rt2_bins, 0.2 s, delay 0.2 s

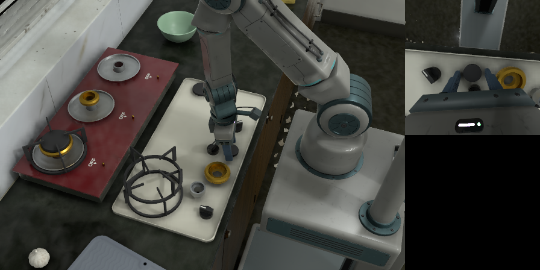R 322 -48 24, -17 -4 -98, -18 98 -1, 58. Camera 100 828 1067, 22 -64 -74, -94 -34 1

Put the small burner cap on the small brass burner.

0 128 128 128 128 127 127 121
